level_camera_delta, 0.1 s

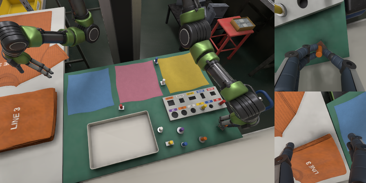R -502 558 395, 0 100 0, 99 0 -12, 126, tips 0 -75 146, 12 74 147, -12 74 147. L 430 657 161, -3 100 1, 99 3 -15, 11, tips 0 14 146, 12 -14 147, -12 -14 147. Base. Camera 707, 0 89 46, 100 0 0

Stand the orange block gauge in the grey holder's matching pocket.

R500500500500500500500 L500500500500500500491t500495500i500506500m500505500 B500500500
